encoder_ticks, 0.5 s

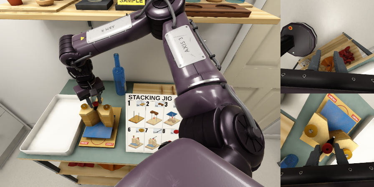R joints 120 35 -129 94 -67 22 -24, 524 -215 1042, 0 0 -100, 18 98 0, 34. L joints 127 55 -132 122 -70 12 -118, 409 250 1031, 0 -1 -100, 100 0 0, 30. Torso joints 800. Base. Head -49 46. Camera 109 -60 1512, 45 -52 -72, -75 -66 0
3408,2445,584,3123,1280,2299,1778,34,3496,2669,549,3432,1248,2186,700,30,800,0,0,2048,1491,2571

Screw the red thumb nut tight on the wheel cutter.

3413,2443,577,3125,1287,2302,1019,34,3495,2669,548,3432,1249,2186,700,30,801,0,0,2048,1491,2571
